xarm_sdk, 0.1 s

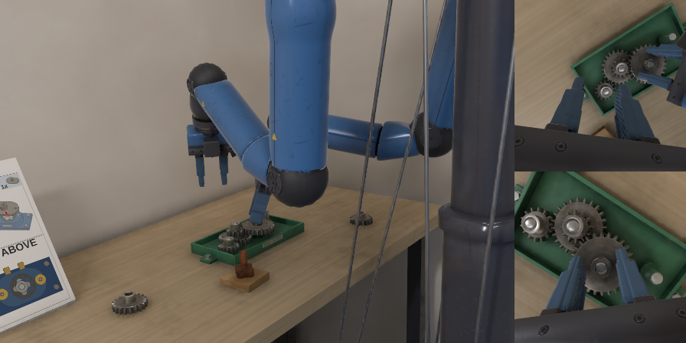R 444 71 945, 18 28 -94, 84 -54 0, 38. L 444 178 1054, 27 -13 -95, -45 -89 0, 38. Base. Camera -616 767 1375, 81 -54 -25, -56 -82 -5
right.set_servo_cartesian([443.9, 70.6, 945.2, 180.0, -19.1, 57.2])
right.set_gripper_position(341)
left.set_servo_cartesian([443.7, 178.1, 1054.0, -179.8, -17.3, -26.8])
left.set_gripper_position(340)
base.move(0.0, 0.0, 0.0)

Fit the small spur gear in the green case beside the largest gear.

right.set_servo_cartesian([437.7, 50.1, 955.0, 180.1, -18.7, 56.1])
left.set_servo_cartesian([443.6, 178.1, 1054.2, -179.8, -17.4, -26.8])
base.move(0.0, 0.1, 0.0)
